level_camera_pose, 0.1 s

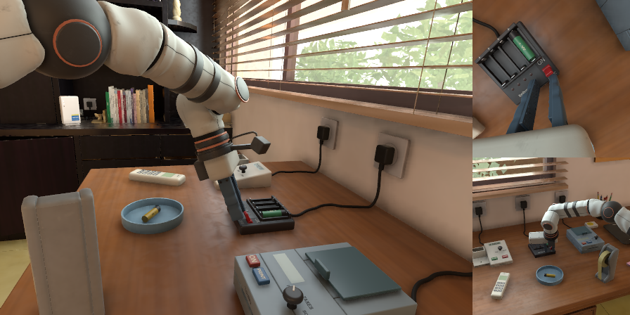R 11 246 499, 35 93 -12, -12 -8 -99, 24. Camera 283, 1 27 96, 100 -4 0
R503561375535593488488492401024

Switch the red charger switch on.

R504563375536592484499483401024
